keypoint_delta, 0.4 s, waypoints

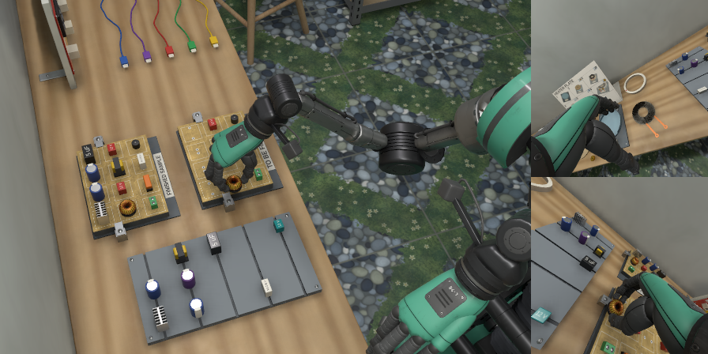R -57 1040 744, 0 100 0, -95 0 -32, 25, tips 15 26 125, 24 65 125, 6 66 126, -10 43 56, -22 42 51. L 201 826 341, 0 100 0, 87 0 49, 96, tips 15 12 123, 21 -106 124, 4 -106 125, -13 -107 122, -28 -104 102. Base. Camera 1104, 0 81 59, 100 -1 0

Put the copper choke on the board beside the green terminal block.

R499512526487500496515501505t501515497i499493498m500491497r500499500l500500500 L500500500 B500500500
